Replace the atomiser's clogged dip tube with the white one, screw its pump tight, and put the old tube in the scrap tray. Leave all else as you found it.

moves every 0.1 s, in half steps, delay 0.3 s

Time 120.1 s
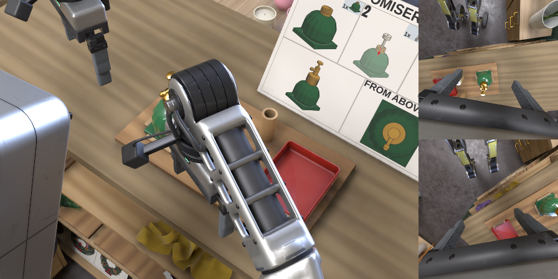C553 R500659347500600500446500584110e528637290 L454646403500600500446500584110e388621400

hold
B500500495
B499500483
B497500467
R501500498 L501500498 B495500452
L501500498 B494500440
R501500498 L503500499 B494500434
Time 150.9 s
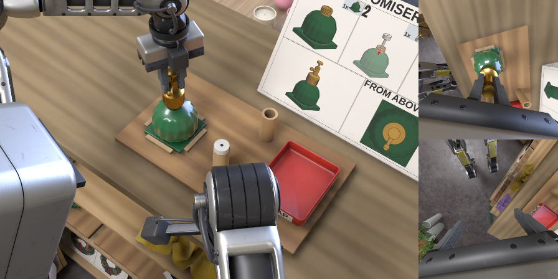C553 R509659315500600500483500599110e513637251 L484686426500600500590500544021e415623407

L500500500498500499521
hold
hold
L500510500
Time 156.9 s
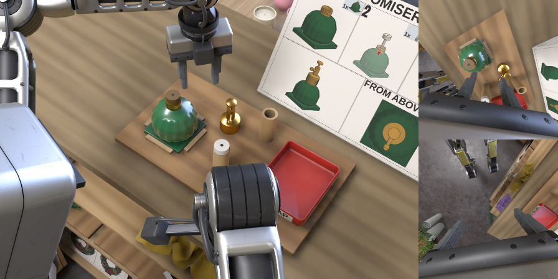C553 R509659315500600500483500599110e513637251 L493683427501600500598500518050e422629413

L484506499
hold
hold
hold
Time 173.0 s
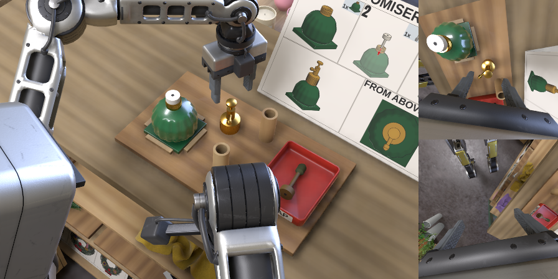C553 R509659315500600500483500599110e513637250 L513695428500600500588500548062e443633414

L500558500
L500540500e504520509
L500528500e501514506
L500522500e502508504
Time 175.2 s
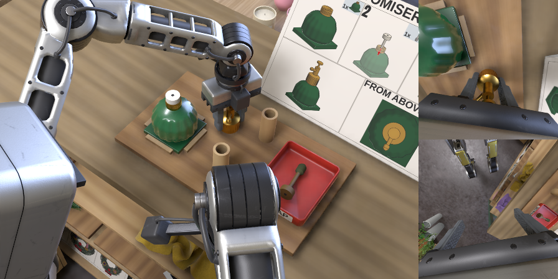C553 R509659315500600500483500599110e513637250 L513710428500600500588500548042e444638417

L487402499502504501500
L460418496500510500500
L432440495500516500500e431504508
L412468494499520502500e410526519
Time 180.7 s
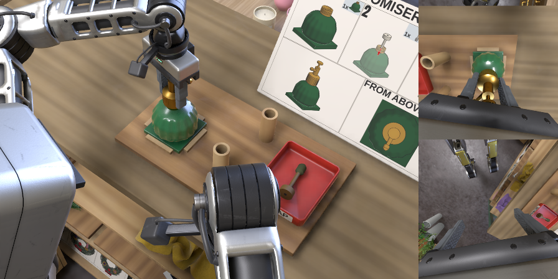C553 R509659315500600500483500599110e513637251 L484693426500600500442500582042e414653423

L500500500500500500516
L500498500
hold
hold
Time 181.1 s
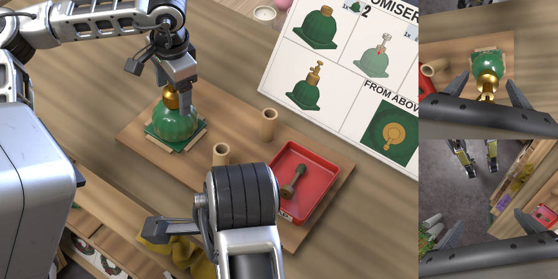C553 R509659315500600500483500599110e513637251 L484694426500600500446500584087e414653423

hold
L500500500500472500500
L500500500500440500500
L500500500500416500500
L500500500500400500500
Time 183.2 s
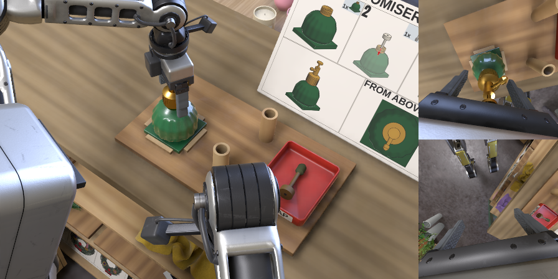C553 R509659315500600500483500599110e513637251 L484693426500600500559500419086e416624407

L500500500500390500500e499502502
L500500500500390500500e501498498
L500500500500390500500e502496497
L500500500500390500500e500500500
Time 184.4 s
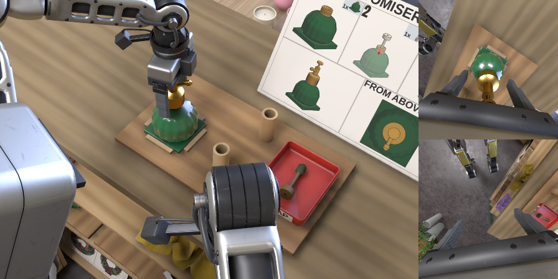C553 R509659315500600500483500599110e513637251 L484693426500600500523500597086e419619403

L500500500500500500460
L500500500500500500460
L500500500500500500460
L500500500500500500460
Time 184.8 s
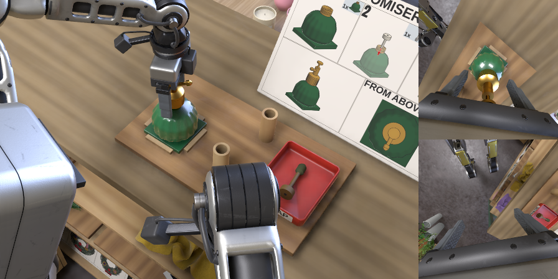C553 R509659315500600500483500599110e513637251 L484693426500600500520500598067e419619403

L501500503500500500490
L502500501500506500490
L500500500500528500490
L500500500500554500500
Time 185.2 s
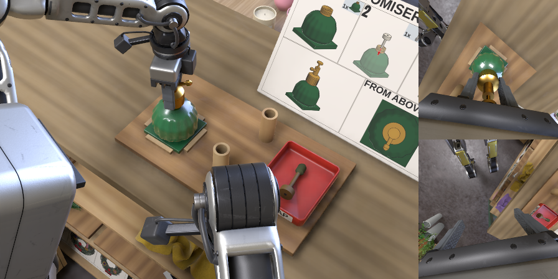C553 R509659315500600500483500599110e513637251 L484693426500600500520500598041e419619403

L500500500500578500500
L500500500500596500500
L500500500500604500500
L500500500500606500500
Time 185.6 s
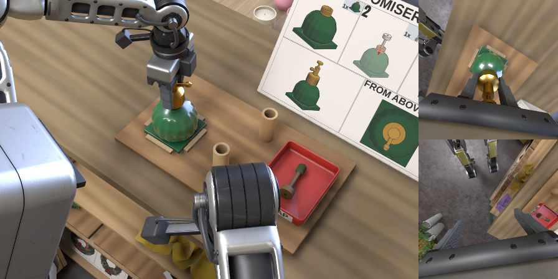C553 R509659315500600500483500599110e513637251 L484693426500600500555500584041e416623407

L500500500500606500500
L500500500500604500500
L500500500500604500500
L498500499500606500500
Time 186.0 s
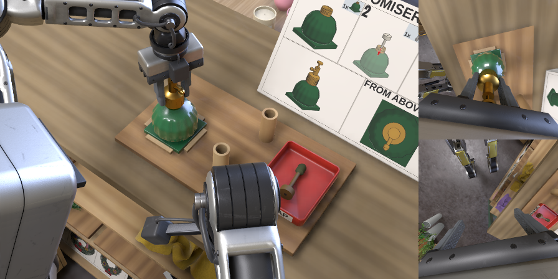C553 R509659315500600500483500599110e513637251 L484693426500600501596500529041e414631413

L498500499499606502500
L498500499499606502500
L498500499500606500500
L497500501500606500500
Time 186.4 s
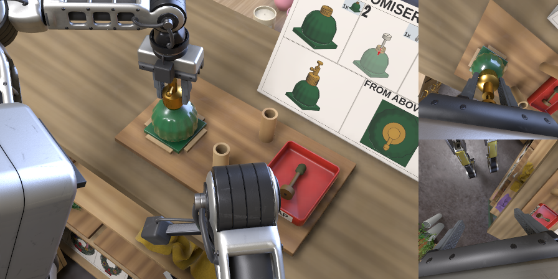C553 R509659315500600500483500599110e513637251 L484694426501600500588500452041e413639417

L497500501500604500500
L497500501502604501500
L497500501502606501500
L499500502502606501500
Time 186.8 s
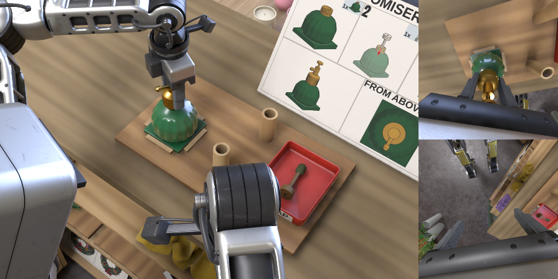C553 R509659315500600500483500599110e513637251 L484694426501600500517500401041e412647421

L499500502502606501500e505506503
L499500502502604501500
L499500502500604500500e499504502
L499500502500602500500e498490496
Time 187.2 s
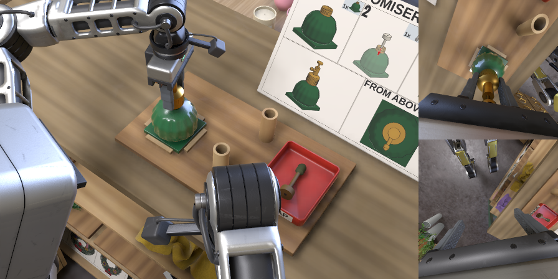C553 R509659315500600500483500599110e513637251 L484694426500600500449500414041e413651422

L499500502500588500500
L499500502500568500500
L499500502500540500500
L499500502500518500540
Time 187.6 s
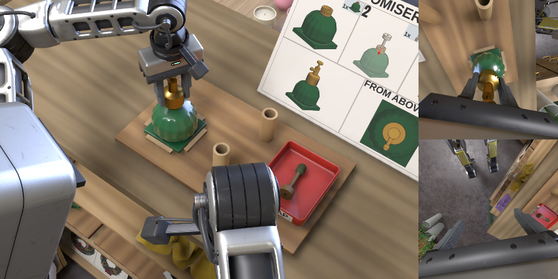C553 R509659315500600500483500599110e513637251 L484694426500600500404500473041e413652422

L499500502500506500540
L499500502500500500540
L500500500500498500510
hold
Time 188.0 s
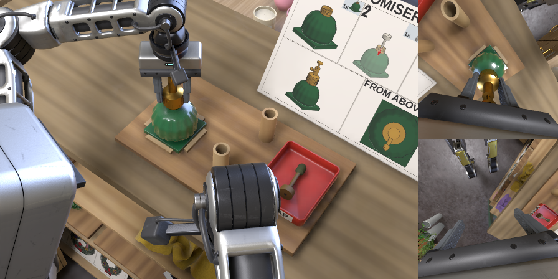C553 R509659315500600500483500599110e513637251 L484694426500600500400500500076e413653423

hold
hold
hold
L500500500500474500500
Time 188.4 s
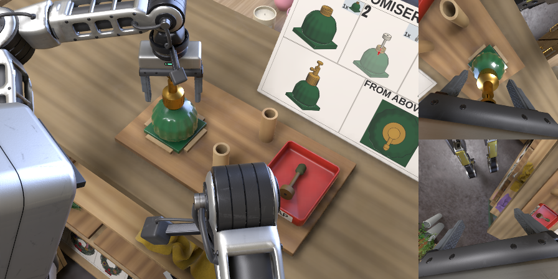C553 R509659315500600500483500599110e513637251 L484694426500600500400500500086e413653423

L500500500500446500500
L500500500500424500500
L500500500500410500500
L500500500500402500500
L500500500500400500500
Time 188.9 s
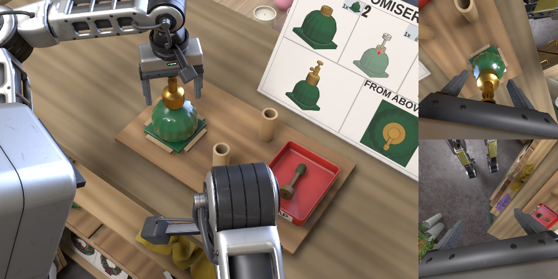C553 R509659315500600500483500599110e513637251 L484694426500600500410500457086e413650422

L500500500500400500500
L500500500500400500500
L500500500500398500500e499462483
L500500500500398500500
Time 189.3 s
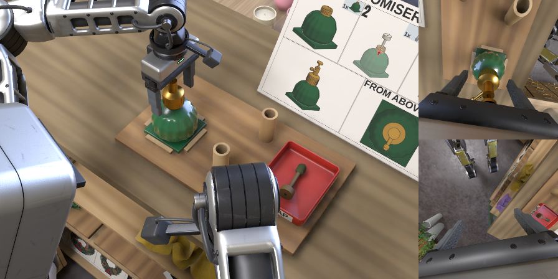C553 R509659315500600500483500599110e513637251 L484694426500600500455500410086e413644420

L500500500500400500500
L500500500501400498500
L500500500501400498500
L500498500500400500500
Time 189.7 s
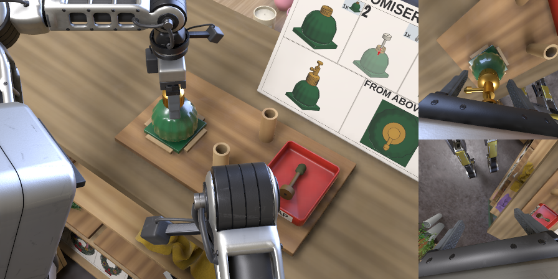C553 R509659315500600500483500599110e513637251 L484694426500600500530500405086e413637416

L500500500500400500500
L500500500500400500500
L500500500500400500500
L500500500500404500500
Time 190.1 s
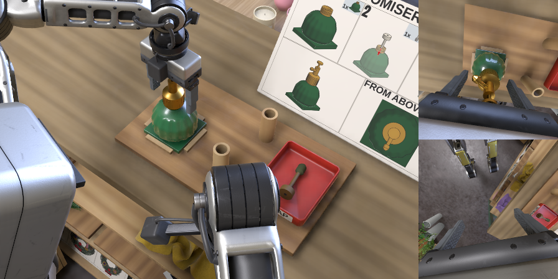C553 R509659315500600500483500599110e513637251 L484694426500600500588500452086e414629411

L500500500500418500500e505486489
L500500500500436500500
L502500501498464499500
L500500500500488500500
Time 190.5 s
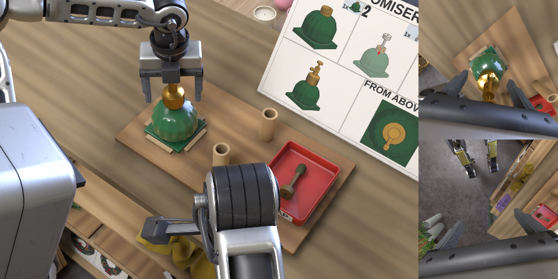C553 R509659315500600500483500599110e513637251 L484694426500600500597500525086e417623407

hold
L500500500500500500460
L500498500500502500460
L500500500500502500460
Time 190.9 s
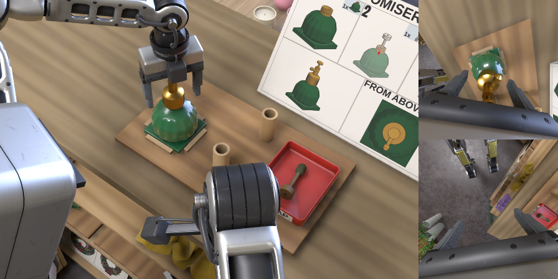C553 R509659315500600500483500599110e513637251 L484694426500600500593500536086e417622406

L500500500500500500460
L500500500500500500460
L500500500500500500490
L500500500500504500490
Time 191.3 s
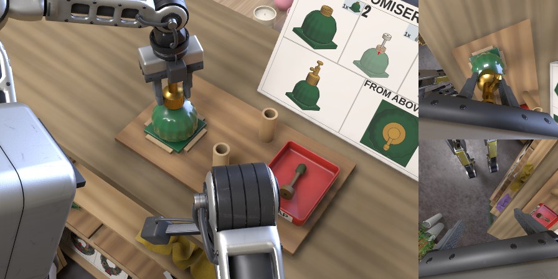C553 R509659315500600500483500599110e513637251 L484694426500600500594500535041e417622406

L500500500500528500490
L500500500500556500500
L500500500500582500500
L500500500500598500500
L498500499500606500500
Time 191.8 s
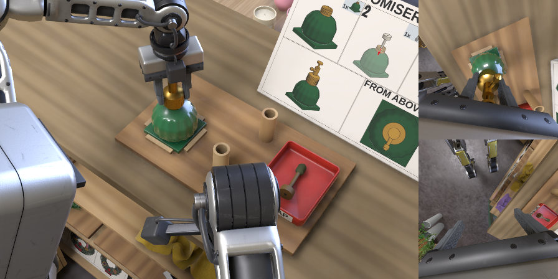C553 R509659315500600500483500599110e513637251 L484694426500600500598500521041e416624408

L498500499500610500500
L498500499500610500500
L498500499500608500500
L498500499500608500500
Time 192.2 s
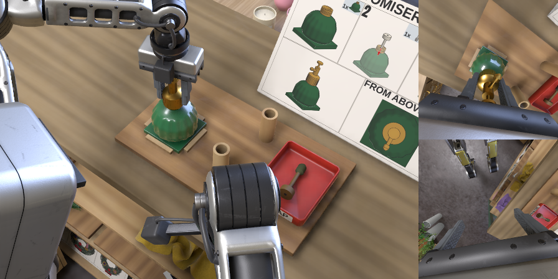C553 R509659315500600500483500599110e513637250 L484694426500600500586500449041e413633414

L497500501500610500500
L497500501500610500500
L497500501502608501500
L499500502502608501500
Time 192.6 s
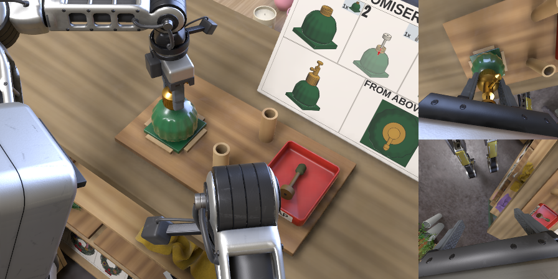C553 R509659315500600500483500599110e513637251 L484694426500600500521500402041e412641418

L499500502502608501500
L499500502500608500500
L499500502500610500500
L499500502502610501500e503518507
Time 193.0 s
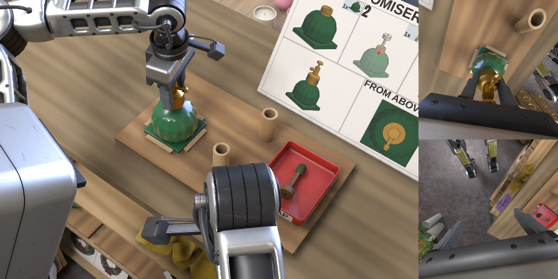C553 R509659315500600500483500599110e513637251 L484694426500600500434500424041e413649421

L499500502502608501500e500498500
L499500502500608500500
L499500502500610500500e498498499
L499500502500610500500e499492497
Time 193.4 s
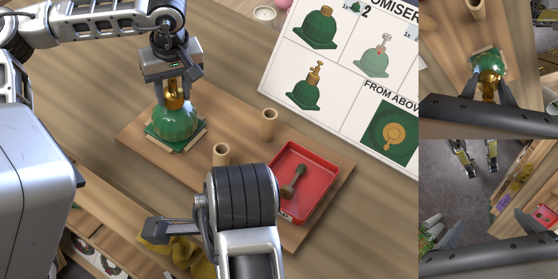C553 R509659315500600500483500599110e513637250 L484694426500600500400500497041e413652423

L501500503500606500500
L501500503500590500500
L501500503500570500500
L499500502500542500500
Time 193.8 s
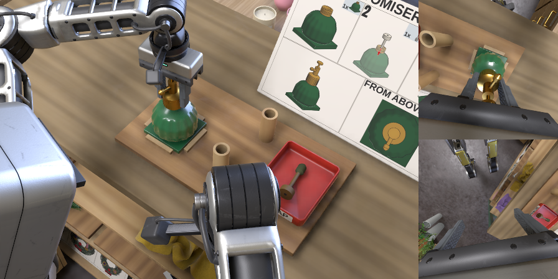C553 R509659315500600500483500599110e513637250 L484694426500600500423500564041e413653423

L499500502503518499540
L500500500502504501540
L500500500500500500534
hold
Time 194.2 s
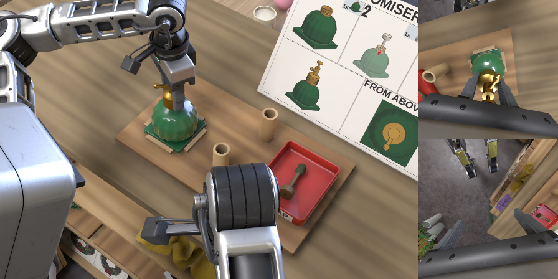C553 R509659315500600500483500599110e513637250 L484694426500600500459500591052e414655424

hold
hold
hold
L500500500500472500500
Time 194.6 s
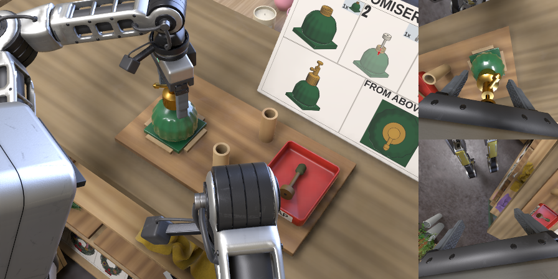C553 R509659315500600500483500599110e513637251 L484694426500600500459500591086e414655424

L500500500500442500500
L500500500500418500500
L500500500500402500500
L500500500500394500500
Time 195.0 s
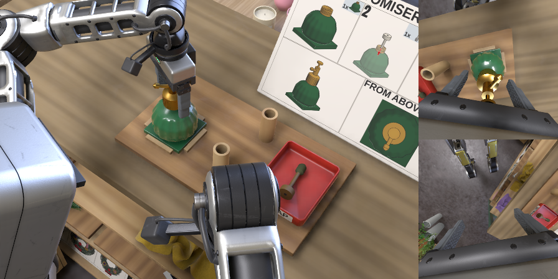C553 R509659315500600500483500599110e513637251 L484694426500600500434500576086e413654423

L500500500498392499500e496468488
L500500500498392499500
L500500500500392500500
L500500500500392500500
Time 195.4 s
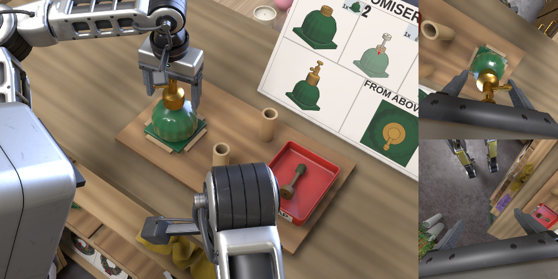C553 R509659315500600500483500599110e513637251 L484694426500600500401500516086e413648421

L500500500500392500500
L500500500500392500500
L502498501501392498500
L500498500501394498500e504460479
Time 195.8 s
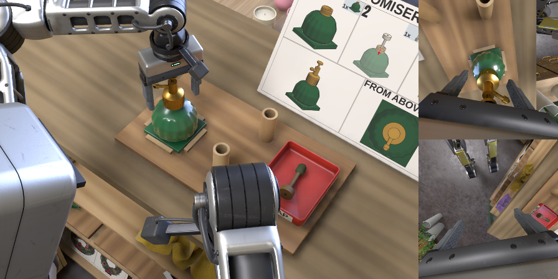C553 R509659315500600500483500599110e513637251 L484694426500600500421500439086e413642418

L500500500500394500500
L500500500500392500500
L500500500500392500500
L500500500500392500500
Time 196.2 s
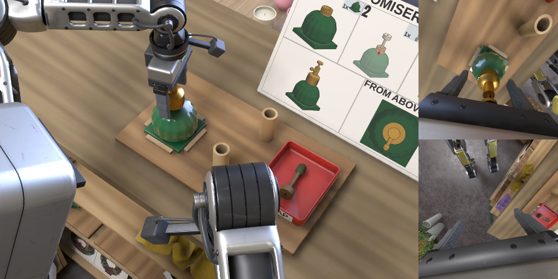C553 R509659315500600500483500599110e513637251 L484694426500600500490500400086e413633414

L500500500500392500500
L500500500501392498500e509470478
L500500500501394498500e504482486
L500500500500394500500e503494495
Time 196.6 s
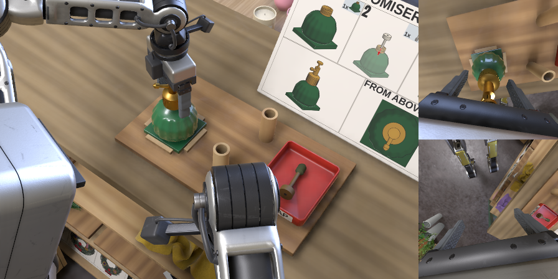C553 R509659315500600500483500599110e513637251 L484694426500600500574500432086e416625409

L500500500500392500500e500502500
L500500500500392500500e499502502
L500500500500392500500e500498500
L500500500500392500500e501498498
